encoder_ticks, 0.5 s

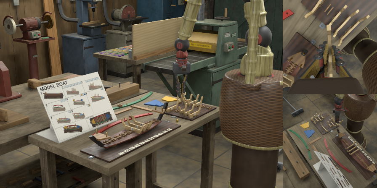R joints -16 12 39 113 -2 15 62, 420 106 151, 0 -1 -100, -70 -71 1, 7. Torso joints 413. Camera -837 1945 828, 62 -73 -29, -77 -64 0
1871,2190,2497,3331,2023,2222,2754,7,413

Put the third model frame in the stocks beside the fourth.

1711,2245,2456,3238,2041,2301,2645,0,413
